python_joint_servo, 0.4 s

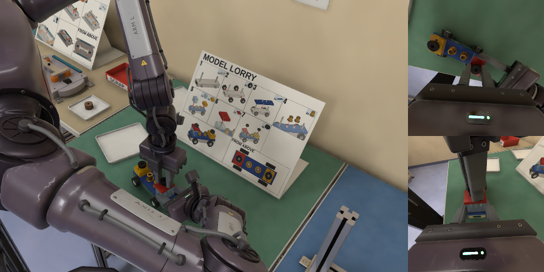R joints 69 52 -116 100 -16 35 35, 350 -45 51, -22 87 -45, 97 24 0, 39. L joints 116 -7 -131 109 -41 11 -124, 347 -34 95, 0 0 -100, 55 -83 0, 24. Torso joints 827. Base. Camera 125 -615 807, 37 65 -67, 88 -47 4
right.servo_j([1.200, 0.908, -2.025, 1.754, -0.279, 0.608, 0.613])
right.gripper.move(0.039)
left.servo_j([2.022, -0.130, -2.282, 1.907, -0.716, 0.198, -2.170])
left.gripper.move(0.024)
torso.move(0.827)
base.move(0.000, 0.000, 0.000)

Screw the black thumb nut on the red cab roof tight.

right.servo_j([1.202, 0.909, -2.026, 1.753, -0.281, 0.611, 0.612])
right.gripper.move(0.030)
left.servo_j([2.071, -0.174, -2.324, 1.910, -0.645, 0.224, -2.831])
left.gripper.move(0.034)
